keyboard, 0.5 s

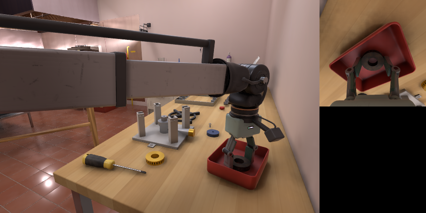R 209 291 424, 0 100 0, -95 0 -32, 58. Base. Camera 311, -1 28 96, 100 4 0

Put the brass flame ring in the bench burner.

> r12 z17
